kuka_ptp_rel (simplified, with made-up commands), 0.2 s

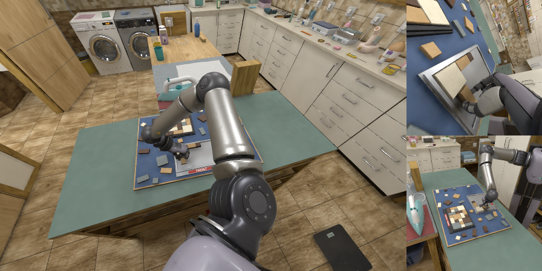R joints 115 50 31 104 107 87 -10, 353 -287 36, -15 14 -98, -70 -71 0, 11, tips 13 23 104, 13 57 105, 6 37 55, -8 35 49. Torso joints 828. Base. Head -57 52. Camera 92 -65 634, 34 -51 -79, -84 -55 0

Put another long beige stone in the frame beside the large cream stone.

PTP_REL {A1 -0.18, A2 -0.09, A3 0.01, A4 -0.13, A5 -0.01, A6 -0.13, A7 -0.02}
GRIP(0.0)
